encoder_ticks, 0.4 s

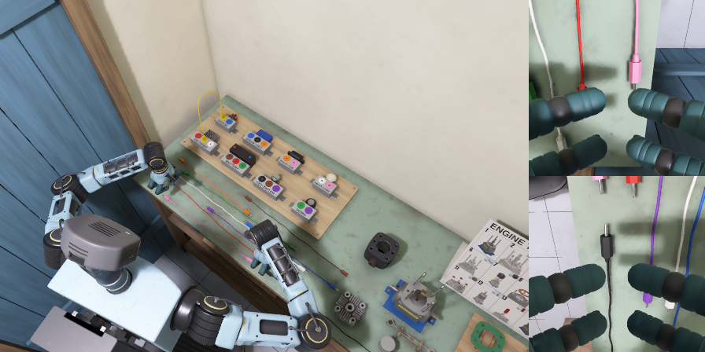R joints 36 66 -43 130 70 -103 68, 361 -265 92, -2 -7 -100, 97 -25 0, 12, tips 19 -14 109, 19 14 109, -19 15 109, -19 -15 109. L joints 58 46 -59 102 66 -102 33, 481 223 93, 2 7 -100, -97 25 0, 12, tips 19 14 109, 19 -14 109, -19 -14 109, -19 14 109. Torso joints 699. Base. Camera -53 -482 1408, 47 24 -85, 42 -91 -3
2453,2796,1562,3526,2850,882,2826,12,19,-14,109,19,14,109,-19,15,109,-19,-15,109,2708,2570,1371,3209,2801,885,2425,12,19,14,109,19,-14,109,-19,-14,109,-19,14,109,699,0,0,2048

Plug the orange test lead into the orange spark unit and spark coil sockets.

2455,2790,1560,3514,2848,881,2818,12,19,-13,109,19,14,109,-19,15,109,-19,-15,109,2711,2561,1368,3194,2798,886,2419,12,19,14,109,19,-14,109,-19,-14,109,-19,14,109,699,16,-6,2049
